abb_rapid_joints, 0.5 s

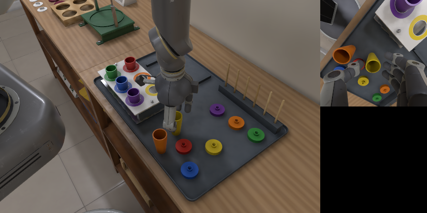R joints 32 48 19 127 -73 14 23, 465 -82 86, 7 3 -100, 91 41 8, 53, tips 0 -40 176, 30 37 178, 0 37 178, -30 37 178. Torso joints 936. Camera 50 -412 690, 50 47 -73, 63 -77 -6
MoveAbsJ [31.6,47.6,19.2,126.7,-73.4,13.6,22.9], vmax, fine, tool0;
g_MoveTo 53.5;
Set_thumb [0.0,-39.7,175.9];
Set_index [30.3,37.1,177.8];
Set_middle [0.0,37.1,178.0];
Set_ring [-30.3,37.1,177.9];
Set_torso [935.8];

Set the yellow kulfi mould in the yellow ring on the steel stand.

MoveAbsJ [31.6,47.6,19.2,126.7,-73.3,13.6,22.9], vmax, fine, tool0;
g_MoveTo 36.6;
Set_thumb [0.0,-30.6,176.0];
Set_index [30.3,29.2,177.8];
Set_middle [0.0,28.7,178.0];
Set_ring [-30.3,28.6,177.9];
